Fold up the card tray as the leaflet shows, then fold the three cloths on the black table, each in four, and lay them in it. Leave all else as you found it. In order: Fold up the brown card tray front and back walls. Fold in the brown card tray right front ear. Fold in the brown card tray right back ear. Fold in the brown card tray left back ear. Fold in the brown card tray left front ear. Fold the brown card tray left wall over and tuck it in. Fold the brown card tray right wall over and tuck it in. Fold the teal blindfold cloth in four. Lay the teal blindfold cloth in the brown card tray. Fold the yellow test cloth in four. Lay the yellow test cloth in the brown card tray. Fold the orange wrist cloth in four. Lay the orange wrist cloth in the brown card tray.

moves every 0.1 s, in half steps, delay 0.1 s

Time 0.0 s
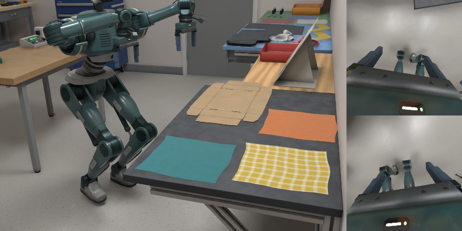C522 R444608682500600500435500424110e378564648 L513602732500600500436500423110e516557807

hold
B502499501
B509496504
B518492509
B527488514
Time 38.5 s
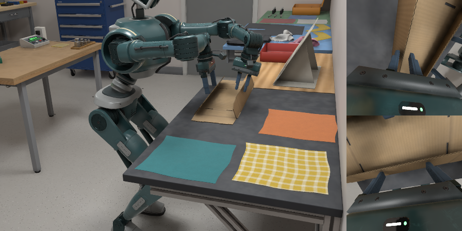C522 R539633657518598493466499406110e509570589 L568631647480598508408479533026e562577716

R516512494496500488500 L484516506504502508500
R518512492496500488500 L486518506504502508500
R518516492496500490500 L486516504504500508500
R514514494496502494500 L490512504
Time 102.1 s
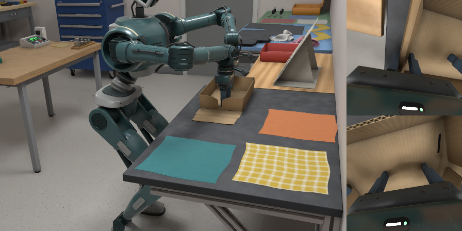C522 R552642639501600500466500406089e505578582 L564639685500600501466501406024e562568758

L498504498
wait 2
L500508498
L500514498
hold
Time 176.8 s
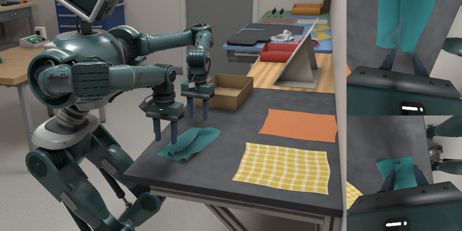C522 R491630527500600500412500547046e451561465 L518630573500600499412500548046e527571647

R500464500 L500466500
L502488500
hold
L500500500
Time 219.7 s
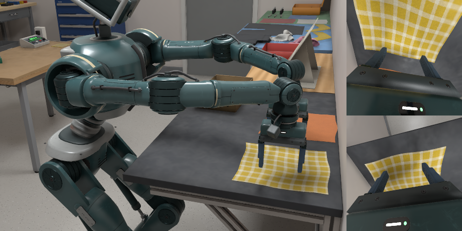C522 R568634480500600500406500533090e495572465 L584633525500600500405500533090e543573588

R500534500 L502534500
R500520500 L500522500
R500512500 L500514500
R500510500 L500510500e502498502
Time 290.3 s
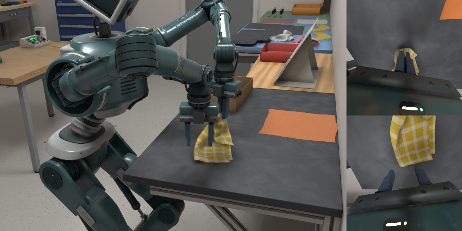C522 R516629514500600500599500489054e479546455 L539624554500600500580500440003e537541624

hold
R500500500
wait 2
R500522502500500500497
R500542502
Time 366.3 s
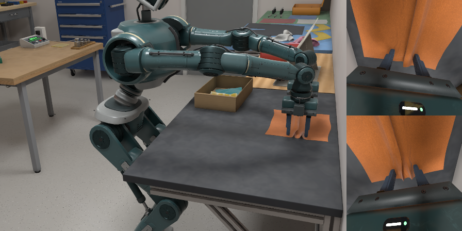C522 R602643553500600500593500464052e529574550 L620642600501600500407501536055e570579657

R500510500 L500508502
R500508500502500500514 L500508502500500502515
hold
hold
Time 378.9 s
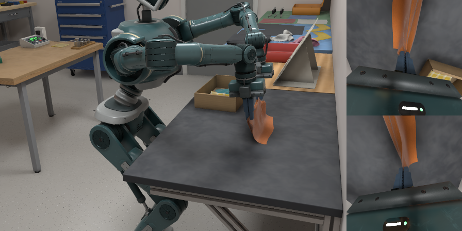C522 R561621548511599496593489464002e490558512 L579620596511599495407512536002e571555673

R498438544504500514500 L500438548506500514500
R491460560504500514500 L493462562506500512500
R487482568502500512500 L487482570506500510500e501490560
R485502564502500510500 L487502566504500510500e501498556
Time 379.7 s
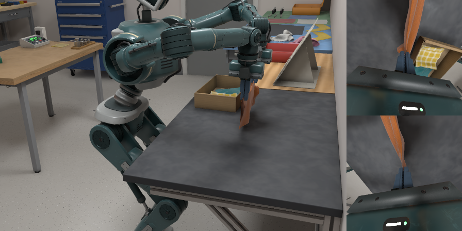C522 R559614568495600502593505464002e502552521 L576614616495600502407495536002e572552690

R524540490504500510500 L526540494504500510500
R536538486504500508500 L536540488504500508500
R542538482502500506500 L544540484
R548538482500500504500 L548540484502500504500e506526464
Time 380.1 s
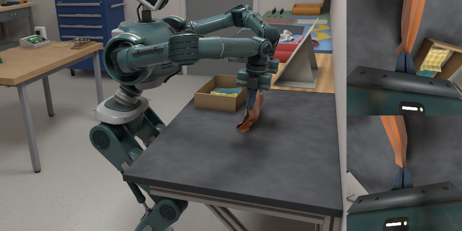C522 R564622566489599505592512464002e507558523 L582622614489599504408488536002e574558686

R552538480500500504500 L552538482502500504500e504524460
R554536479502500504500 L554538479502500504500e502526456
R554536479502500504500 L556536479502500504500
R554532479500500504500 L554532481502500504500
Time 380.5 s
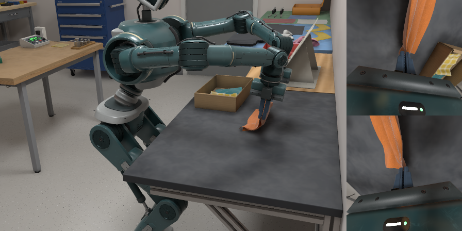C522 R575630562486599506592515464002e514563528 L592630610486599505408485536002e574564678

R552528480500498504500 L552530482502500502500
R550528480 L550530482
R546526482 L546528484
R538522486 L538524486
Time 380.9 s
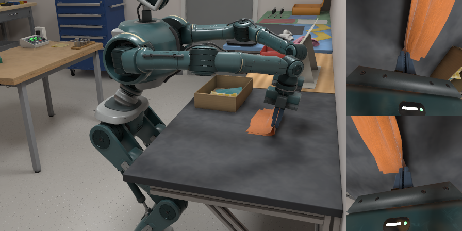C522 R585637558484598507592518464002e521570536 L603636606483598506408482536002e574571667

R530518488 L530520490
R516512492 L518512494
R506504498
R502500500500500500500
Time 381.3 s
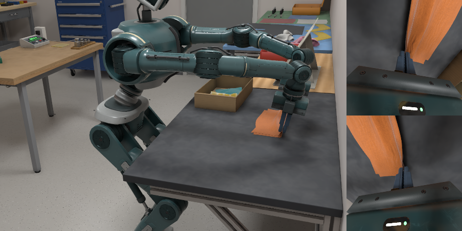C522 R590640556484598506592517464002e525574542 L608639604484598506408483536002e572575660

hold
hold
R504502498498500498512 L504502500500500498512
R508502496498500496526 L508502498498500496526
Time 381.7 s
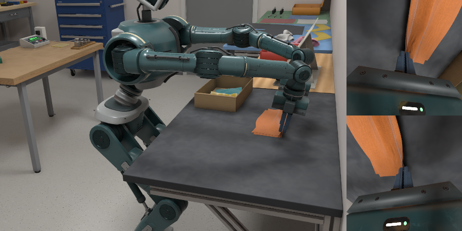C522 R590640556484598507592517464002e525574543 L608639604484599506408483536002e572575660

R514500496498500492500 L514500494498500492500
R520498494496500488526 L520498490496500490528
R526500490494500486500 L526500488494500488500
R532504488494500486518 L530504488494502486520
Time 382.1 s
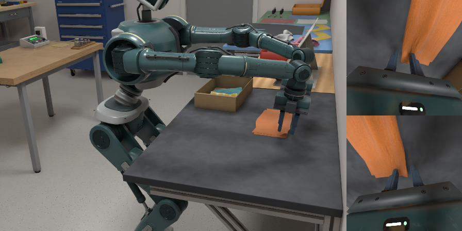C522 R593640554490599504593510464037e525574542 L611639602490599504407489536034e572575660

R532508490496500486500 L530508488496502486500
R528510490496500488500 L528510490496500488500
R518510492 L518510494496500492500
R510506498 L508506496498500496500
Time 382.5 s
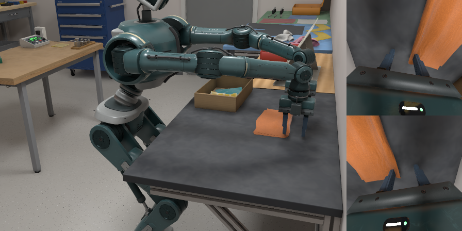C522 R599641552499600500593501464050e526575544 L617641600499600500407499536050e571576658

R502488502500500498500 L500488500
R494468502 L494470502e502474510
R478450506 L480452508e508458530
R464446514 L466446512500500500503e510452544
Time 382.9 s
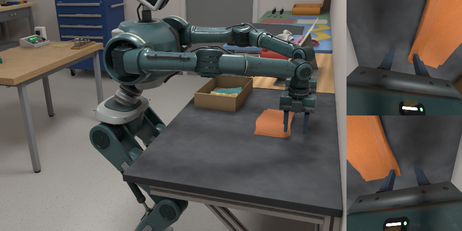C522 R599638552500600500593500464050e526573543 L617637600500600500407500537050e571574659

R450450518 L452448518
R446462521 L446460523
R464480512 L464478514
hold
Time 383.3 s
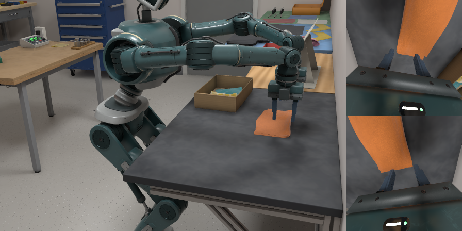C522 R589628556501600500593499464050e519565534 L607628604501600500407501537053e573565670

R498500500 L498502500
R500500500
hold
R496498496500500500511 L500500500500496500500
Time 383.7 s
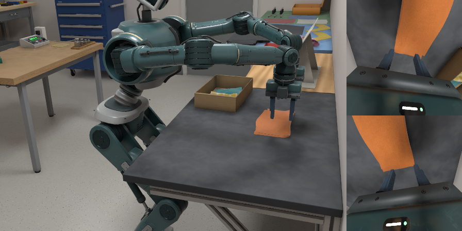C522 R589628556500600500593500464050e518564533 L606627604500600500407500537053e574564672

R474482472500496500500 L496500496500484500500
R447462446500494500520e448470448 L492500490500470500503
R433452431500494500500e431462441 L488498486500464500500
R431456435500494500506e429472445 L488500488500462500500
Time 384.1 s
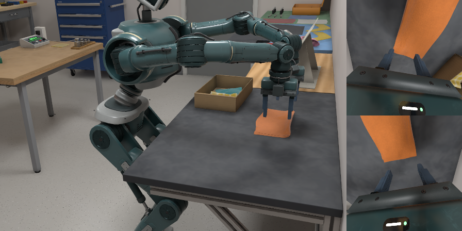C522 R581623549500600500594500466070e512561527 L605627603500600500403500523056e573564671

R432464449500494502500 L488500490500462500500
R434474465500494502504 L488500488500462500500
R434480475500494502500 L488500488500462500500e496490490
R434482475500496500504 L488502488500462500503
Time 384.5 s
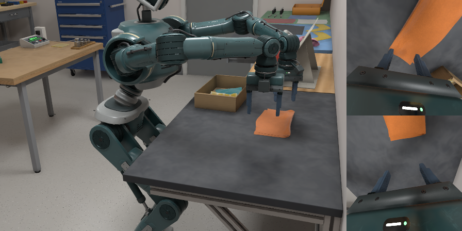C522 R567616539500600500596500470078e498556517 L603627601500600500400500495056e573563669

R436482475500496500500 L488502486500464500500
R436480475500496500504 L486508482500464500503
R436482475500494502500 L486510480500466500500
R434480475500494502504 L486512480500466500500
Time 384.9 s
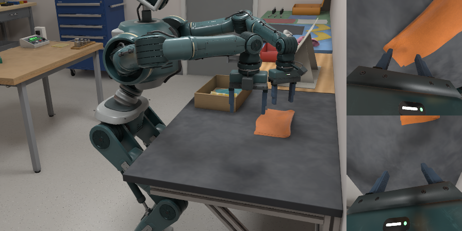C522 R553612534501600500596499473086e484556510 L600628597500600500405500468060e572562667

R436482475 L486510480500466500500
R440482477500496500500 L486510480500464500500e494498480
R462490486 L486508480500464500500e494496478
L486508478500464500503e494502480
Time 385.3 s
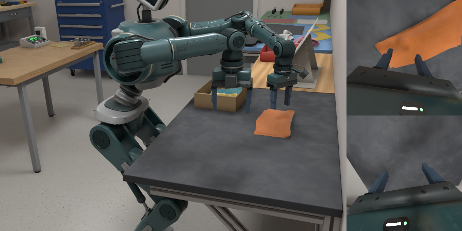C522 R540608529501600500597499477090e470557505 L597631593500600500417500445060e571563663

R500500500 L488512480500466500500e494502480
L488512480500466500500
L486508478500464500500
L484510480500466500503
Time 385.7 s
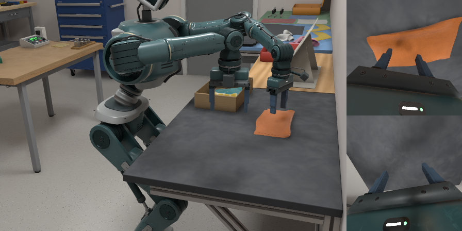C522 R540608529500600500597500477090e469557505 L594633589500600500433500425063e570563659

L486510480500466500500
L488514482500466500500
L490528484500466500500
L494542490500468500500
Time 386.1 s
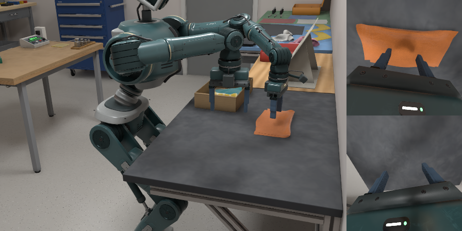C522 R540608529500600500597500477090e469557505 L591635585500600500455500411066e568564655

L498538494500480500500
L500524498
L500514500e498500498
L500512500
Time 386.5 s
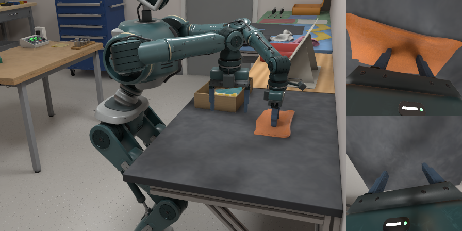C522 R540608529500600500597500477090e469557505 L591642583500600500466500406066e568568653

hold
L500512500500502500492
hold
L498512502
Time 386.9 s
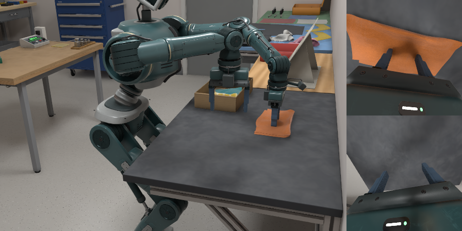C522 R540608529500600500597500477090e469557505 L591642583501600500466500406059e568568652

hold
L498512502500500502494
hold
L498512500500500502493
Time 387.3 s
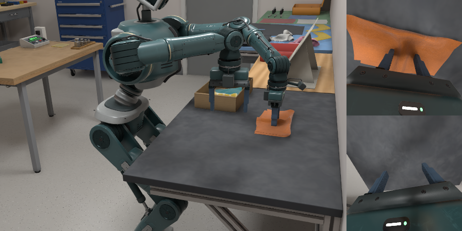C522 R540608529500600500597500477090e469557505 L591642583500600500466500406053e568567652

L498512500
L498512500500502502494
hold
L498512500500502500493
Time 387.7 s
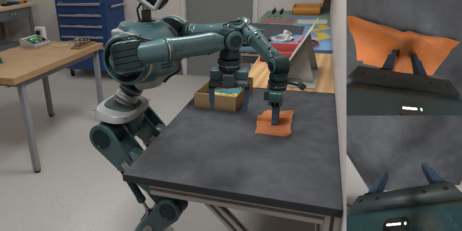C522 R540608529500600500597500477090e469557505 L591642583500600500466500406041e568568652

hold
L498512502500500502494
L498512502500500502500
hold
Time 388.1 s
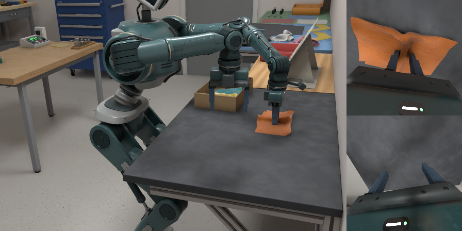C522 R540608529500600500597500477090e469557505 L591642583500600500466500406029e568568652

hold
L498512500500502502493
hold
hold
hold
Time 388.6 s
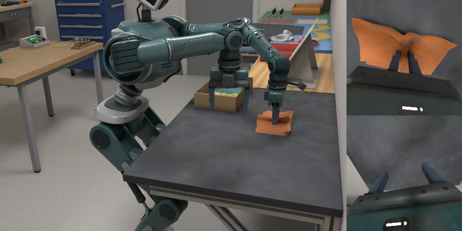C522 R540608529500600500597500477090e469557505 L591642584500600500466500406023e568568652

L498512500500500500494
hold
L498510500
hold
L498510500500502502494
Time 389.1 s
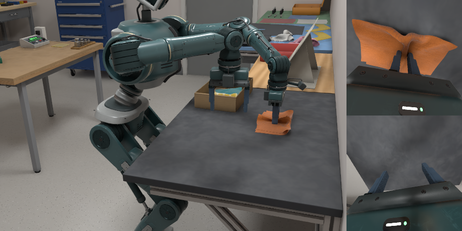C522 R540608529500600500597500477090e469557505 L591642584501600500466500406018e568568653

hold
L498508500
hold
L498508500500500500495
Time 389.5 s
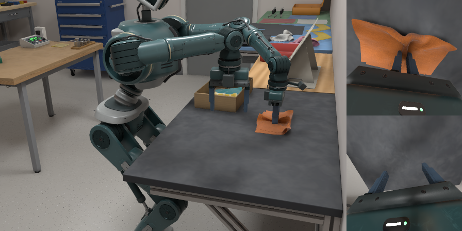C522 R540608529500600500597500477090e469557505 L591642584500600500466500406013e568568653

L498506500
L498504500500502500494
L498502500500502502494
L498500500500500502495
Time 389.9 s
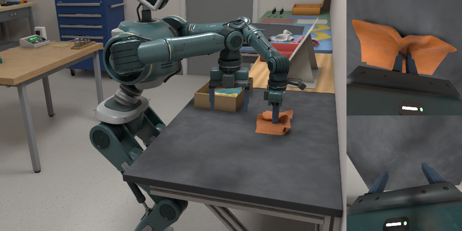C522 R540608529500600500597500477090e469557505 L591642584501600500465500406010e568567653

hold
L498490500
L500474500
L500460500
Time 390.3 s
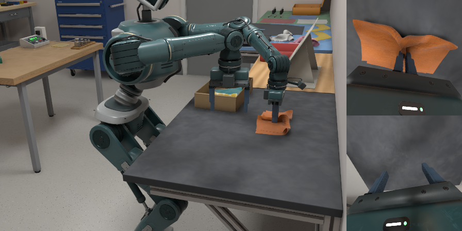C522 R540608529500600500597500477090e469557505 L590640584500600500466500406003e568567653

L500454500
L498452500
L498454500
L498452500e494472502
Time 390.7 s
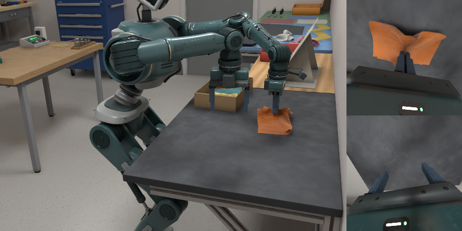C522 R540608529500600500597500477090e469557505 L590631584500600500466500406003e568563654

L498452500e492470500
L494454502
L486454504500502500500
L480454504
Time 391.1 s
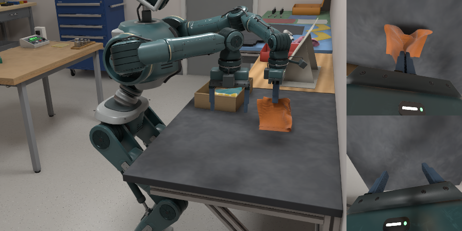C522 R540608528500600500597500477090e469558505 L589621584500600500466500406003e567557655

L480452504500502500500
L480454504
L480452506500502500500
L484464504
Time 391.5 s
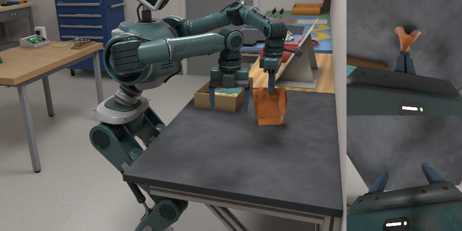C522 R540608529500600500597500477090e469558505 L585611585500600500464500407003e566551657

L492482502
hold
hold
hold
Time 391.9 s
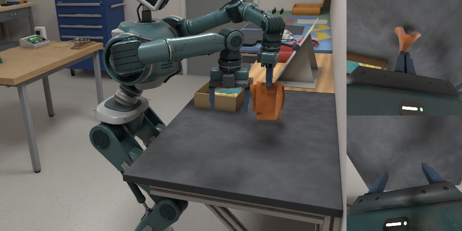C522 R540608529500600500597500477090e469558505 L583607585500600500464500407003e565549659

hold
hold
hold
hold
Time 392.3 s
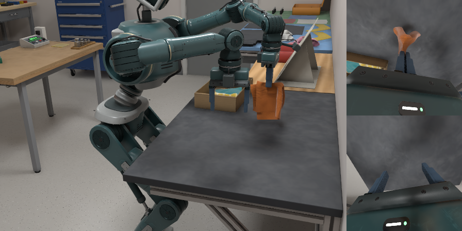C522 R540608529500600500597500477090e469558505 L583607585500600500464500407003e565549659

hold
hold
hold
hold
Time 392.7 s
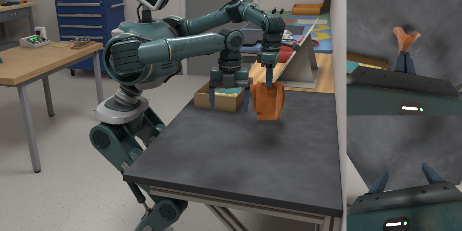C522 R540608529500600500597500477090e469558505 L583607585500600500464500407003e565549659

hold
hold
hold
hold
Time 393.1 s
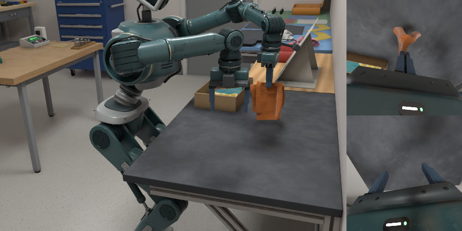C522 R540608529500600500597500477090e469558505 L583607585500600500464500407003e565549658

hold
L496500502e498492500
L476500508e498484512
L456498516500502500500e500480524
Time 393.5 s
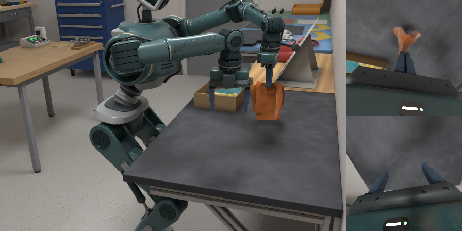C522 R540608529500600500597500477090e469558505 L583607586500600500464500407003e565548659

L444498523e502480530
L442498523500502500500e500478528
L444500523500502500500e498480524
L444500523e496482522
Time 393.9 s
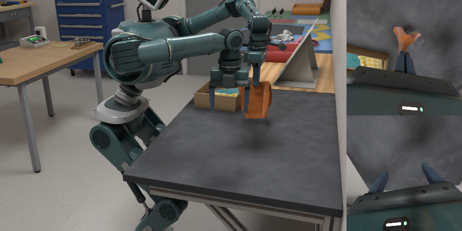C522 R540608529500600500597500477090e469557505 L571607590500600500462500407003e565544664

L442500523500502502500e496484520
L444498523500504502500
L444498523
L444498523
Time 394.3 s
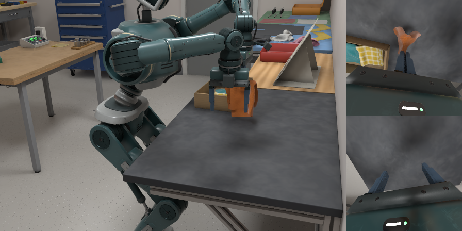C522 R540608529500600500597500477090e469558505 L559607595500600500460500408003e564540669

L444500523500502500500
L444500523e490480508
L444500523502502500500
L442500525
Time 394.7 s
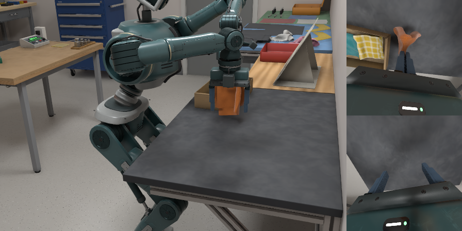C522 R540608529500600500597500477090e469558505 L547607600500600499460500409003e563537672

L442502539500502502500
L444502551
L461502554
L480502548496500502500e498492546
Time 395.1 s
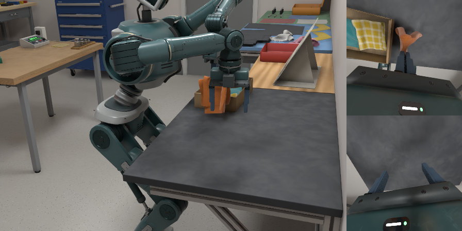C522 R540608529500600500597500477090e469557505 L535608608500600500459500409003e562533675

L498504544492500504500
L510504544490500506500
L518508544486500508500
L520512544484500508500
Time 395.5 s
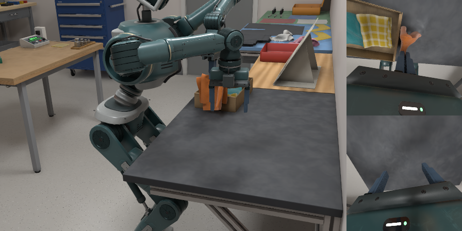C522 R540608529500600500597500477090e469558505 L536608618497600493459493409003e563534687

L520518542484500508500
L518522540484500508500
L516526540482500508500
L516532540480500508500e493554592
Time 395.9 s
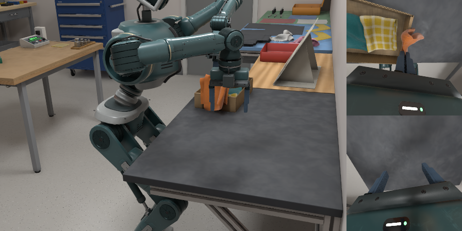C522 R540608528500600500597500477090e469558505 L540612627491598481460479411003e565542706

L516534538480500508500e485554588
L516536536482500508500e479554580
L516536536482500508500
L516530534484500506500
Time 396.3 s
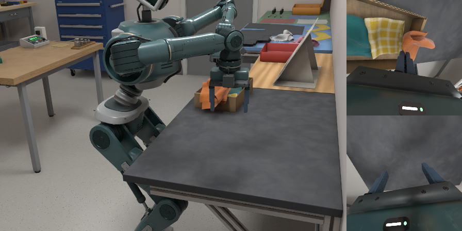C522 R540608529500600500597500477090e469558505 L543620635485593467461464415003e562554724

L510520522490500504500
hold
L500500500
hold
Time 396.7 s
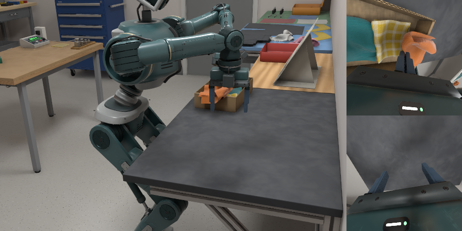C522 R540608528500600500597500477090e469558505 L545623638483591461462457418003e557562734

hold
hold
hold
L508510514496500502500
L514520528494500504500
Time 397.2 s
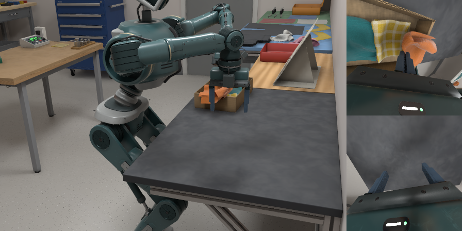C522 R540608528500600500597500477090e469558505 L545623639483591461462458418003e557561734

L516522534492500504500
L514520532492500504500
L514520530492500504500
L514518530
